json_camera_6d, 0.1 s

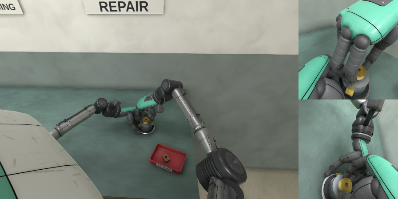R -14 89 845, 3 75 66, -95 -18 26, 24, tips 15 27 124, 24 67 125, 6 67 125, -9 40 63, -21 39 56. L -26 124 880, 58 80 15, -59 54 -60, 46, tips 16 -8 125, 15 -94 126, 6 -45 63, -10 -43 56, -22 -41 51. Base. Camera 687, -2 -75 -66
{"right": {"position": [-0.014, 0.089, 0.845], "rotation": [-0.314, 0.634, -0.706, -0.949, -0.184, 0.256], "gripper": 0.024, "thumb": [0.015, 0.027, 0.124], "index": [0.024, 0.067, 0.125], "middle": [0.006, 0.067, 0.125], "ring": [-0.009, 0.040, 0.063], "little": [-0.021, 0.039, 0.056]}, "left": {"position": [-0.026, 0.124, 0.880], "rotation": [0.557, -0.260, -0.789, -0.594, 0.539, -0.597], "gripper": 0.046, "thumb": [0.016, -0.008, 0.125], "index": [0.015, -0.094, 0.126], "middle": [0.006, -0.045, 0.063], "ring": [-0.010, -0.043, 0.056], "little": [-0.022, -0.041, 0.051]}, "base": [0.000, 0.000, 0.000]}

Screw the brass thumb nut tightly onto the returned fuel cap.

{"right": {"position": [-0.014, 0.088, 0.846], "rotation": [-0.717, 0.478, -0.507, -0.697, -0.460, 0.551], "gripper": 0.010, "thumb": [0.016, 0.040, 0.121], "index": [0.023, 0.061, 0.124], "middle": [0.006, 0.061, 0.123], "ring": [-0.009, 0.040, 0.060], "little": [-0.020, 0.040, 0.054]}, "left": {"position": [-0.026, 0.124, 0.880], "rotation": [0.558, -0.258, -0.788, -0.594, 0.538, -0.597], "gripper": 0.031, "thumb": [0.016, -0.033, 0.122], "index": [0.016, -0.068, 0.126], "middle": [0.006, -0.044, 0.064], "ring": [-0.010, -0.043, 0.056], "little": [-0.021, -0.041, 0.051]}, "base": [0.000, 0.000, 0.000]}
